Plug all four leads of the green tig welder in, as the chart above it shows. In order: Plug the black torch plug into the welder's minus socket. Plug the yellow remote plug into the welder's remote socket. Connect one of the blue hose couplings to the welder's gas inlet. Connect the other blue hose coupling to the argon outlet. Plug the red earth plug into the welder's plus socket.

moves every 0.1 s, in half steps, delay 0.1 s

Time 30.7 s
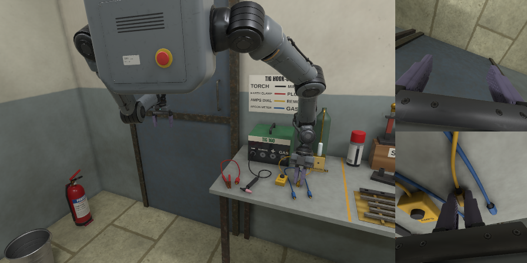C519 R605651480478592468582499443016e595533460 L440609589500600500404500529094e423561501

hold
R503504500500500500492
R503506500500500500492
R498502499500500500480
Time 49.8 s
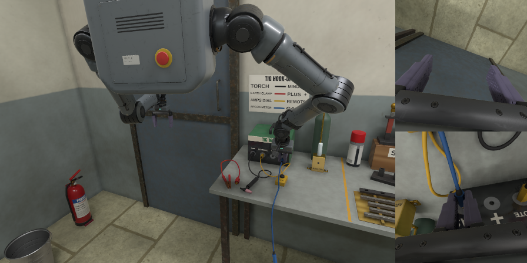C519 R601641520519591536411500546015e601539429 L440609589500600500404500529094e423561501

R510496517503500500500
R516494526505502496500
R518490530505502496500
R518488533508502496500
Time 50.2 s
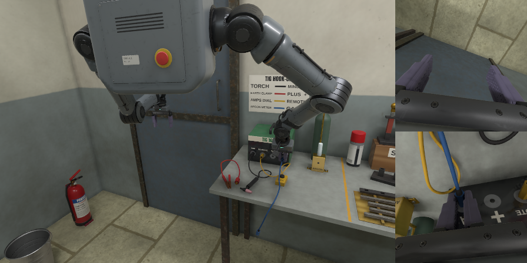C519 R601641521519591536411500546015e600539430 L439610589500600500404500529094e423561501

R523486539
R524482545511502495500
R524480545512502494500
R526480546
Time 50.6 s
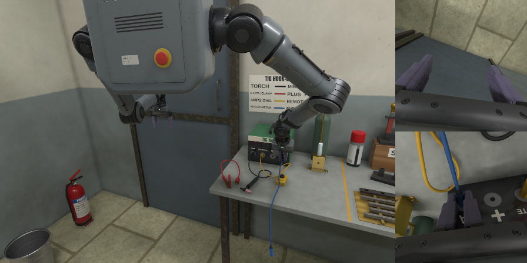C519 R602641522520591536411501546015e600539431 L439610588500600500404500529094e423561501

hold
hold
R518484533510502497500
R512490521506502499500e504494498
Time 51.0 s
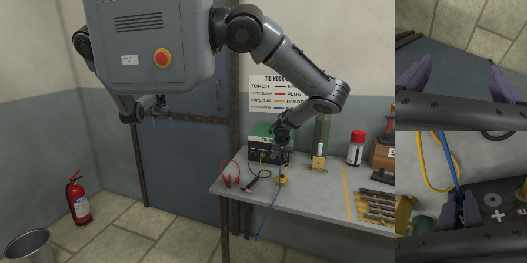C519 R602641522520591536411501546015e600539431 L439610588500600500404500529094e423561501

R504494508504500501500e507492497
R500498497502500501500
R498498496500500500500
hold
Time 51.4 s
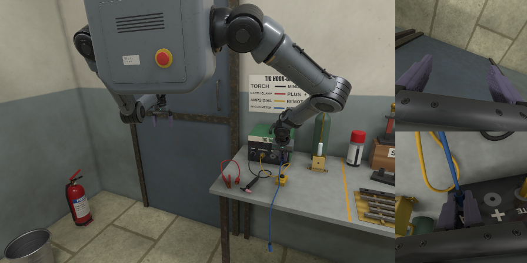C519 R602641522519591536411500546015e601539431 L440609590500600500404500528094e423561501

R498500496
hold
hold
hold
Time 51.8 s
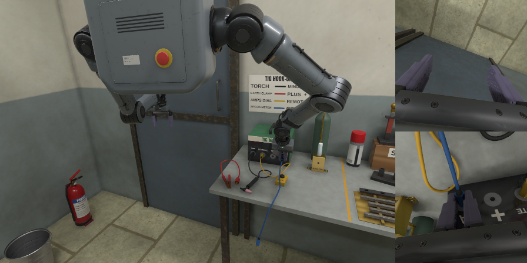C519 R602641522519591536411500546015e600539431 L440609590500600500404500528094e423561501

hold
hold
hold
hold
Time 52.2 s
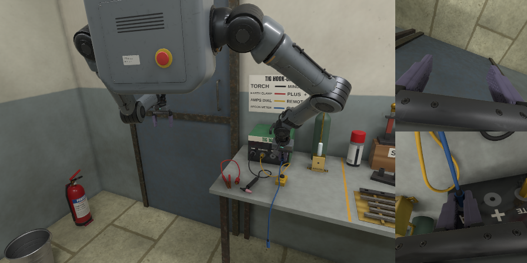C519 R602641522519591536411500546015e600539431 L440609590500600500404500529094e423561501

hold
hold
hold
hold
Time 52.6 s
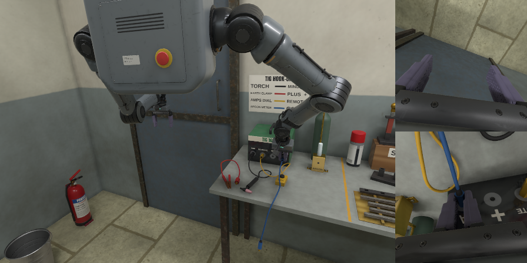C519 R602641522519591536411500546015e600539431 L440609590500600500404500529094e423561501

hold
hold
hold
hold
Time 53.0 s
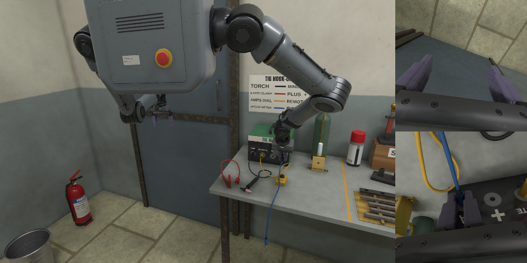C519 R602641522519591536411500546015e600539431 L440609590500600500404500529094e423561501

hold
hold
hold
hold
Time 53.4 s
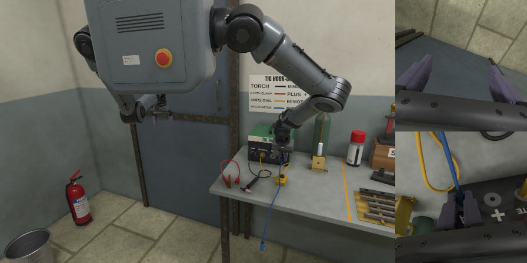C519 R602641522519591536411500546015e600539431 L440609590500600500404500529094e423561501

hold
hold
hold
hold
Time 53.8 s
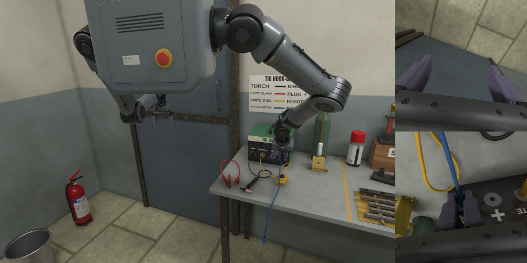C519 R602641522519591536411500546015e600539431 L440609590500600500404500529094e423561501

hold
hold
hold
hold
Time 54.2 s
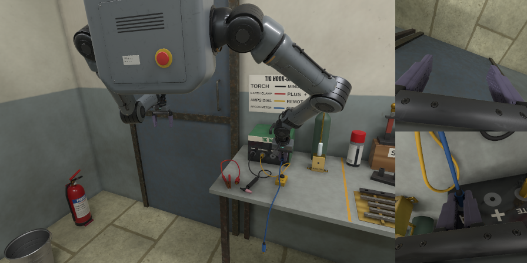C519 R602641522519591536411500546015e600539431 L440609590500600500404500529094e423561501

hold
hold
hold
hold
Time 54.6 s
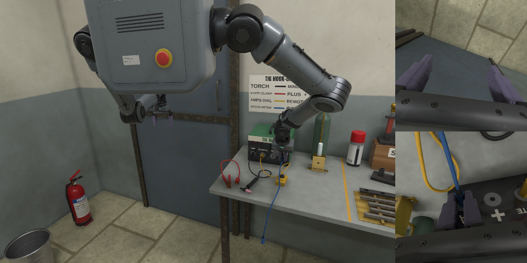C519 R602641522519591536411500546015e600539431 L440609590500600500404500529094e423561501

hold
hold
hold
hold
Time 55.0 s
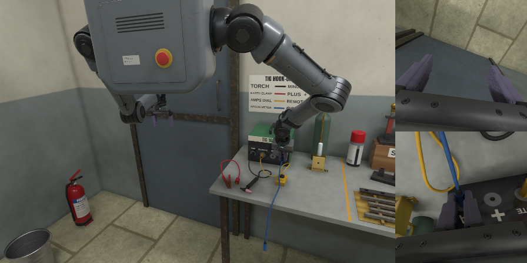C519 R602641522519591536411500546015e600539431 L440609590500600500404500529094e423561501

hold
hold
R501500498500500500500
hold
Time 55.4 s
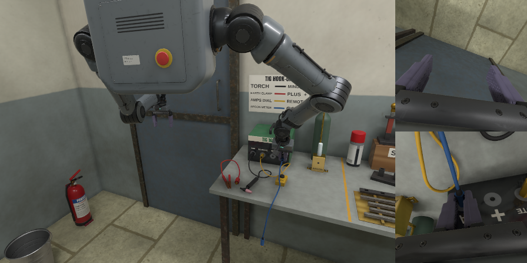C519 R602641522519591536411500546015e600539431 L440609590500600500404500529094e423561501

hold
hold
R501500498500500500514
hold
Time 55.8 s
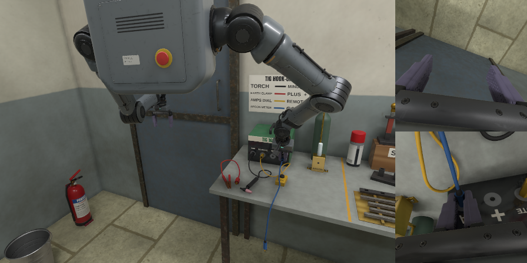C519 R602641522519591537411500546015e600539431 L440609590500600500404500529094e423561501

hold
hold
hold
hold
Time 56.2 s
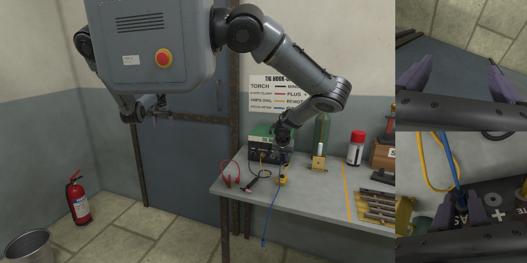C519 R602641522519591537411500546029e601539431 L440609589500600500404500529094e423561501

R497500500
R495494496
R493482490
R492464480498490499500
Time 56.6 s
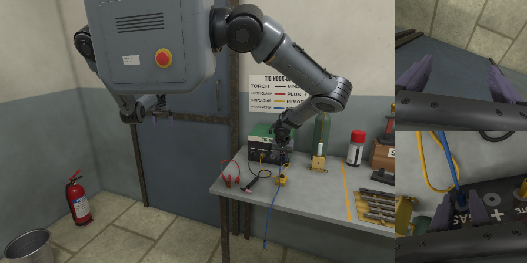C519 R601639521519591537411500546029e601538429 L440609590500600500404500529094e423561501

R488446472498478499500
R483436465499458502500
R479434458499436502500
R479442458500422500500
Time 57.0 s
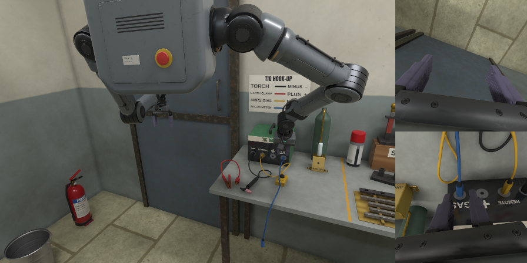C519 R597626513507591540401501517029e609525421 L440609590500600500404500529094e423561501

R478456462500414500500
R480468470499412502500
R483474475499412502500
R485480479499412502500
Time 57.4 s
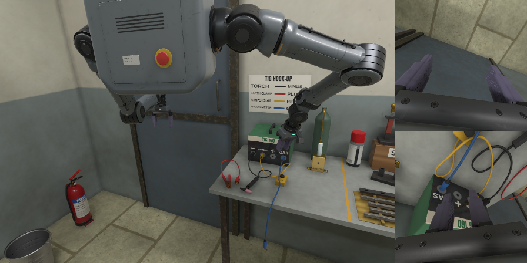C519 R593618506482592536411501453029e613515418 L440609590500600500404500529094e423561501

R483486483499412502500
R481492486502412501500
R481494489502412501500
R481498491500412500500
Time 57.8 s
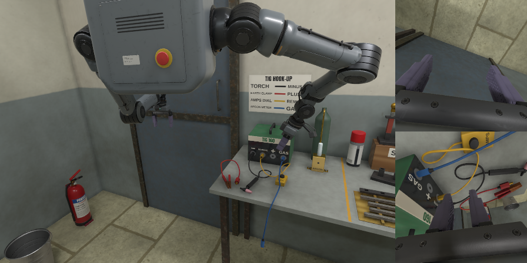C519 R589616502463591517459500409029e613517426 L440609589500600500404500529094e423561501

R482500494498412499500e488514581
R481502496498412499500e484510587
R480504498500412500500e482498593
R478508499500412500500e481482598
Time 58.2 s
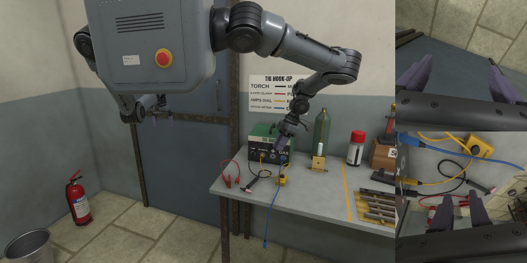C519 R585616501460591490524500403029e609519444 L440609590500600500404500529094e423561501

R479510502500412500500e476472604
R479512502500412500500e470466602
R480514500500412500503e464462597
R483518500500412497500e457472590
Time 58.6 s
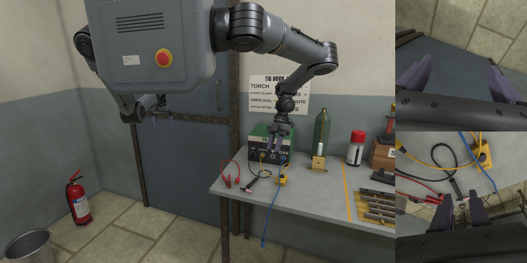C519 R580619502475591468579501439029e603512466 L440609590500600500404500528094e423561501

R483520503500412497500e452490576
R482524504498412499500e450502562
R484528505500412500503e451504554
R489532509500412500500
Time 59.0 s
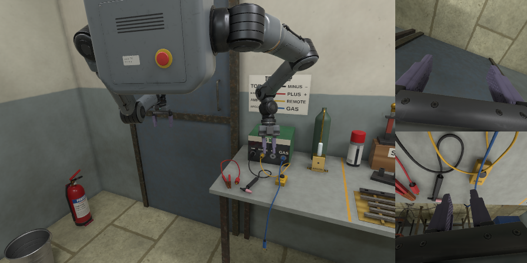C519 R577624503501591460600500502032e593511480 L440609590500600500404500529094e423561501

R492534514500414500500
R495538521500422500500
R501538526500436500500
R507532525500454500500e472520514
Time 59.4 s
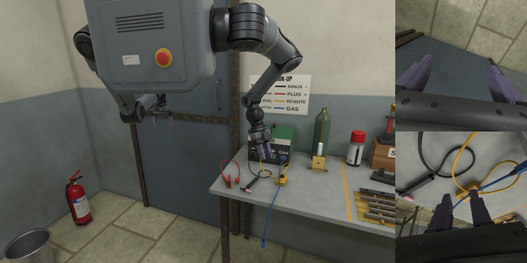C519 R576632507523591466582500557032e582513488 L440609589500600500404500529094e423561501

R509522519500472500500e485520504
R506514512500488500500e491514499
hold
hold
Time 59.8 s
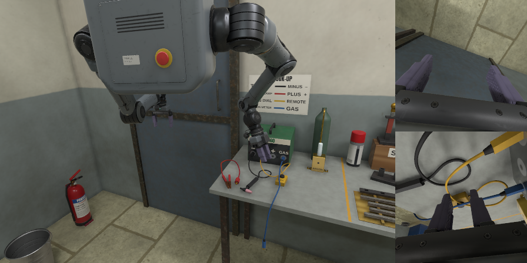C519 R577635510527591470574500567032e580517489 L440609590500600500404500529094e423561501

hold
hold
hold
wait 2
R499494492502502501500
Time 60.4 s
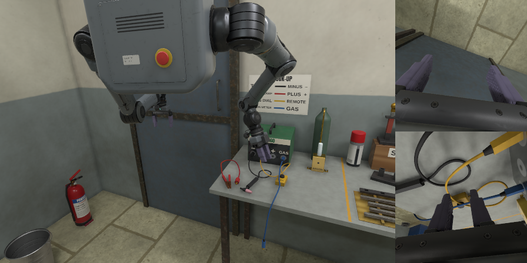C519 R577635510527591470574500567032e580516489 L440609590500600500404500529094e423561501

R496488482503508502500
R493482465506516505500
R489476447511522508500
R484472427518530513500
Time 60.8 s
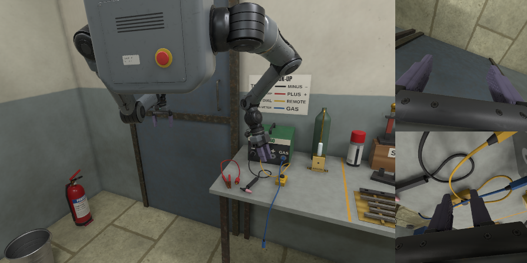C519 R576632505522593471580500561032e590513482 L440609590500600500404500528094e423561501

R477472412524534515500
R474478402528538516500
R471486400531538515500
R470494402535538513500
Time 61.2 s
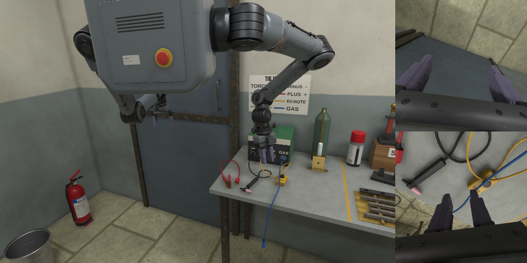C519 R571627486506599486593499537032e609508455 L440609590500600500404500529094e423561501

R470500404538536513503
R473506414537532510500
R477510426533528506500e511498369
R480514436531524505500e499504393
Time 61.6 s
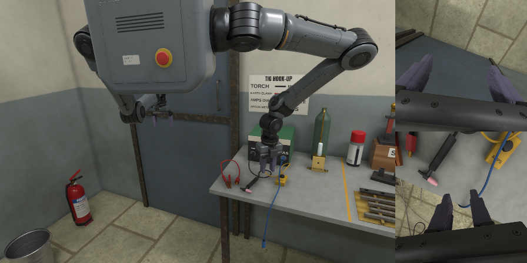C519 R565627466499599513599500512032e616507424 L440609589500600500404500529094e423561501

R486518441530522502500e492510425
R488520445530520500500e489524450
R486522448528520498500e482546470
R484530447531520498500e475570480
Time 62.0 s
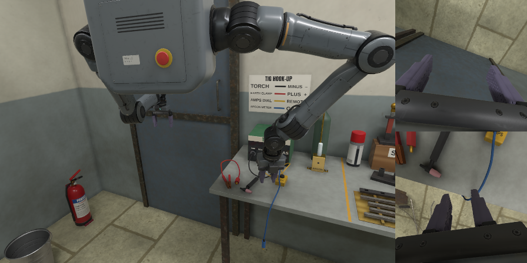C519 R562630453502594534600500494035e613511412 L440609590500600500404500529094e423561501

R484536447534520495500e460596483
R483542441535520493500
R482552440539522491500
R478564442544522487500
